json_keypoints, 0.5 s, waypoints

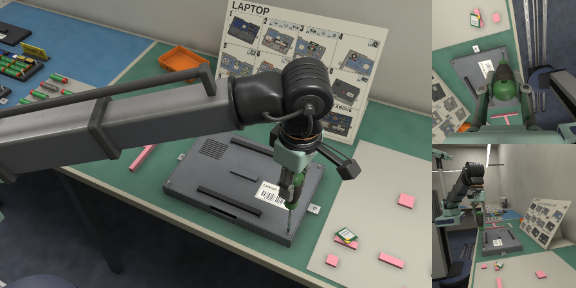R 387 -733 207, 0 0 -100, -98 22 0, 31. Base. Camera -59 -847 820, 58 35 -74, 46 -88 -6
{"arm": {"points": [387.1, -733.5, 327.0, 412.0, -738.8, 207.0, 362.3, -727.8, 207.0]}, "base": [0.0, 0.0, 0.000]}

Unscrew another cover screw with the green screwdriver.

{"arm": {"points": [424.6, -732.7, 341.2, 431.3, -752.6, 221.3, 418.2, -713.0, 221.2]}, "base": [0.0, -0.5, 0.000]}
